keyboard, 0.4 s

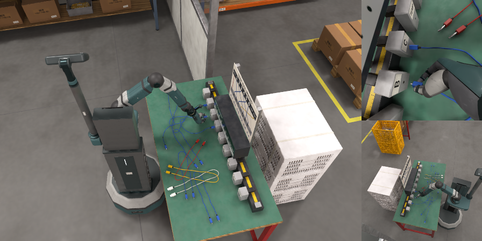R 145 1836 1423, 58 52 63, 9 73 -68, 2, tips 16 35 124, 16 59 125, 6 45 62. Base. Camera 1874, -2 80 60, 100 2 0

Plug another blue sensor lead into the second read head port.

> d14 r1 w2 i1 e2 x2
